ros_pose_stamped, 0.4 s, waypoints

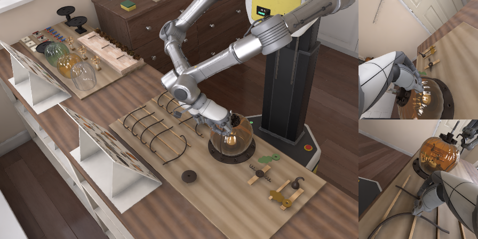R 504 -117 800, -24 4 -97, 21 98 -1, 5, tips 17 35 122, 18 67 124, 7 47 80, -11 44 71. L 632 84 938, -22 13 -97, 10 -98 -15, 0, tips 19 -43 122, 19 -59 124, 7 -47 74, -11 -38 68. Base. Camera 1386 620 1903, -51 -51 -69, -63 77 -10
right_pose: {position: {x: 0.5045, y: -0.1174, z: 0.8004}, orientation: {x: -0.105, y: -0.987, z: -0.007, w: 0.123}}
right_gripper: {position: 0.0051}
right_thumb: {thumb_x: 0.0172, thumb_y: 0.0354, thumb_z: 0.1219}
right_index: {index_x: 0.0183, index_y: 0.0665, index_z: 0.1238}
right_middle: {middle_x: 0.0072, middle_y: 0.0467, middle_z: 0.0800}
right_ring: {ring_x: -0.0106, ring_y: 0.0435, ring_z: 0.0711}
left_pose: {position: {x: 0.6324, y: 0.0844, z: 0.9378}, orientation: {x: -0.990, y: -0.060, z: 0.107, w: 0.071}}
left_gripper: {position: 0.0000}
left_thumb: {thumb_x: 0.0185, thumb_y: -0.0433, thumb_z: 0.1218}
left_index: {index_x: 0.0192, index_y: -0.0589, index_z: 0.1239}
left_middle: {middle_x: 0.0069, middle_y: -0.0475, middle_z: 0.0742}
left_ring: {ring_x: -0.0106, ring_y: -0.0383, ring_z: 0.0676}
base: {forward: 0.0000, left: 0.0000, turn_left: 0.000}

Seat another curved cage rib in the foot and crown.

right_pose: {position: {x: 0.5045, y: -0.1173, z: 0.8003}, orientation: {x: -0.105, y: -0.987, z: -0.006, w: 0.123}}
right_gripper: {position: 0.0054}
right_thumb: {thumb_x: 0.0170, thumb_y: 0.0348, thumb_z: 0.1221}
right_index: {index_x: 0.0182, index_y: 0.0662, index_z: 0.1238}
right_middle: {middle_x: 0.0071, middle_y: 0.0469, middle_z: 0.0797}
right_ring: {ring_x: -0.0106, ring_y: 0.0438, ring_z: 0.0704}
left_pose: {position: {x: 0.6331, y: 0.0835, z: 0.9265}, orientation: {x: -0.990, y: -0.056, z: 0.107, w: 0.072}}
left_thumb: {thumb_x: 0.0192, thumb_y: -0.0530, thumb_z: 0.1180}
left_index: {index_x: 0.0211, index_y: -0.0490, index_z: 0.1185}
left_middle: {middle_x: 0.0068, middle_y: -0.0475, middle_z: 0.0741}
left_ring: {ring_x: -0.0106, ring_y: -0.0380, ring_z: 0.0671}
base: {forward: -0.0002, left: -0.0002, turn_left: 0.000}
